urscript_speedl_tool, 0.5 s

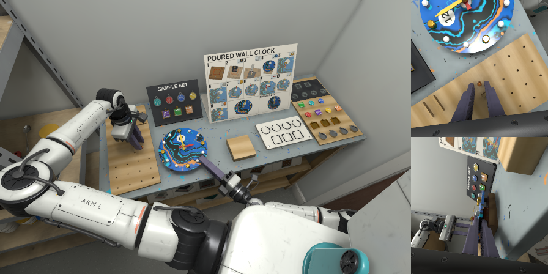R 17 702 328, -72 0 69, 0 100 0, 6. L -243 698 397, 9 100 -1, -10 0 -99, 24. Base. Camera 744, 3 85 53, 100 -4 0

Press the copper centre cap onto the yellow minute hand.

speedl(in_tool([0.000, 0.000, 0.000, 0.00, 0.00, 0.00]), a=5) # right
rq_move(255) # right
speedl(in_tool([-0.001, 0.000, 0.031, 0.00, 0.00, 0.00]), a=5) # left
rq_move(255) # left
set_base([0.000, 0.000, 0.000])
